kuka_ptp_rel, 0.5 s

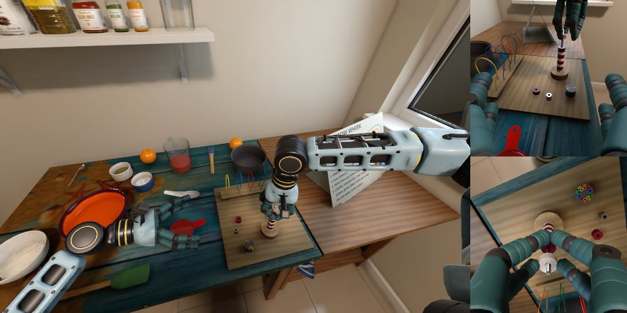R joints 112 57 -118 123 95 -76 -7, 396 -203 924, 0 0 -100, 34 94 0, 0, tips 19 -4 130, 19 9 130, -19 16 131, -19 -18 131. L joints 7 42 -23 115 104 -54 25, 416 48 937, 14 -96 -26, -99 -15 0, 112, tips 19 66 131, 19 -66 131, -19 -66 131, -19 66 131. Torso joints 679. Base. Camera 135 -19 1388, 74 -17 -65, -22 -97 0

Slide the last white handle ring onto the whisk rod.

R: PTP_REL {A1 -2.51, A2 -0.75, A3 -0.85, A4 -0.50, A5 -2.41, A6 1.87, A7 0.27}
L: PTP_REL {A1 -0.08, A2 0.04, A3 0.04, A4 0.08, A5 0.02, A6 0.03, A7 -0.02}
